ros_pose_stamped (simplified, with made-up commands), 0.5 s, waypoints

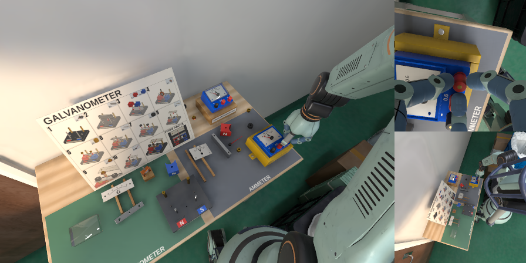R 347 -148 94, 0 0 -100, -99 -13 0, 17, tips 0 -16 146, 15 8 145, -14 6 146. Base. Camera 40 205 677, 53 -3 -85, -7 -100 0
pose: {position: {x: 0.3468, y: -0.1476, z: 0.0942}, orientation: {x: 0.751, y: -0.660, z: -0.003, w: 0.000}}
gripper: {position: 0.0165}
thumb: {thumb_x: 0.0000, thumb_y: -0.0165, thumb_z: 0.1458}
index: {index_x: 0.0146, index_y: 0.0081, index_z: 0.1454}
middle: {middle_x: -0.0143, middle_y: 0.0063, middle_z: 0.1457}
base: {forward: 0.0000, left: 0.0000, turn_left: 0.000}

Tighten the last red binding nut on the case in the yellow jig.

pose: {position: {x: 0.3472, y: -0.1476, z: 0.0989}, orientation: {x: 0.992, y: -0.123, z: -0.002, w: 0.002}}
gripper: {position: 0.0210}
thumb: {thumb_x: 0.0000, thumb_y: -0.0185, thumb_z: 0.1468}
index: {index_x: 0.0163, index_y: 0.0088, index_z: 0.1464}
middle: {middle_x: -0.0166, middle_y: 0.0090, middle_z: 0.1466}
base: {forward: -0.0003, left: 0.0000, turn_left: 0.000}
